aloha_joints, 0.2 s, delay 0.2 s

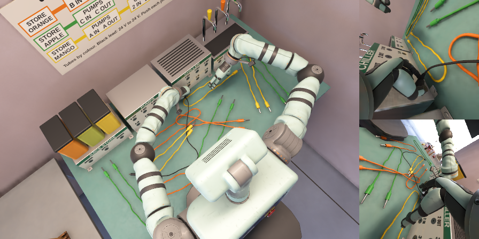R joints 39 83 -21 102 146 -90 -42, 451 -330 147, 12 1 -99, 0 100 1, 81, tips 13 -10 103, 18 89 104, 3 90 105. L joints 92 6 -80 51 101 -45 -23, 562 -187 36, 31 0 -95, -1 100 0, 1, tips 16 -29 90, 16 -47 92, 5 -37 53. Torso joints 212. Base. Camera 54 115 1104, 36 -17 -92, -64 -76 -10
[1.610, 0.109, -1.394, 0.891, 1.762, -0.791, -0.393, 0.01, 0.016, -0.029, 0.090, 0.016, -0.047, 0.092, 0.005, -0.037, 0.053, 0.681, 1.457, -0.370, 1.773, 2.546, -1.578, -0.731, 1.00, 0.013, -0.010, 0.103, 0.018, 0.089, 0.104, 0.003, 0.090, 0.105, 0.212, 0.000, 0.000, 0.000]

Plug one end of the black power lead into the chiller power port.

[1.602, 0.076, -1.354, 0.794, 1.807, -0.816, -0.485, 0.00, 0.017, -0.047, 0.079, 0.020, -0.029, 0.078, 0.005, -0.038, 0.054, 0.689, 1.450, -0.376, 1.766, 2.544, -1.583, -0.728, 1.00, 0.013, -0.010, 0.103, 0.018, 0.089, 0.104, 0.003, 0.090, 0.105, 0.212, 0.000, 0.000, 0.000]
